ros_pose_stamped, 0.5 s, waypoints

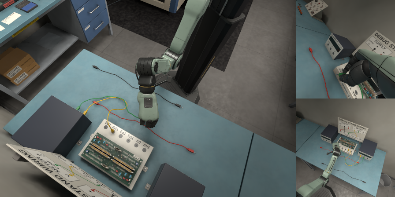R 581 355 142, 12 16 -98, 45 87 20, 0, tips 23 43 149, 21 69 151, 8 54 77, -13 51 69. Base. Camera 716 510 816, -26 -36 -90, -86 51 4
pose: {position: {x: 0.5810, y: 0.3554, z: 0.1421}, orientation: {x: 0.237, y: 0.966, z: 0.091, w: 0.041}}
gripper: {position: 0.0000}
thumb: {thumb_x: 0.0234, thumb_y: 0.0427, thumb_z: 0.1495}
index: {index_x: 0.0215, index_y: 0.0689, index_z: 0.1510}
middle: {middle_x: 0.0084, middle_y: 0.0536, middle_z: 0.0775}
ring: {ring_x: -0.0135, ring_y: 0.0514, ring_z: 0.0690}
base: {forward: 0.0000, left: 0.0000, turn_left: 0.000}

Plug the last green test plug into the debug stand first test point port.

pose: {position: {x: 0.6509, y: 0.3586, z: 0.1430}, orientation: {x: 0.154, y: 0.968, z: 0.036, w: 0.193}}
thumb: {thumb_x: 0.0244, thumb_y: 0.0577, thumb_z: 0.1445}
index: {index_x: 0.0244, index_y: 0.0528, index_z: 0.1460}
middle: {middle_x: 0.0084, middle_y: 0.0545, middle_z: 0.0755}
ring: {ring_x: -0.0134, ring_y: 0.0516, ring_z: 0.0680}
base: {forward: 0.0001, left: 0.0000, turn_left: -0.001}
